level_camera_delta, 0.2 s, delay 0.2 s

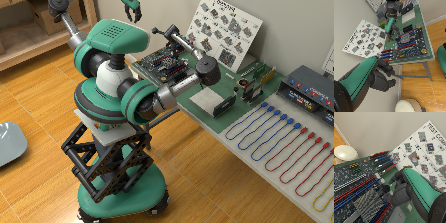R 45 1032 1376, 0 100 0, 43 0 90, 19, tips 15 23 124, 15 71 126, 6 43 72, -10 40 64, -22 39 57. L -199 940 1565, 1 100 1, -94 1 34, 13, tips 15 -33 125, 24 -61 126, 7 -61 126, -10 -41 66, -21 -39 59. Base. Camera 1964, -1 74 67, 100 1 0

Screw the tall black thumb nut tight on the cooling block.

R505500500500403500501t499499500i500500500m500501502r500500502l500500502 L500500500500500500501t500500500i500500500m500501500r500500500l500500500 B500500500
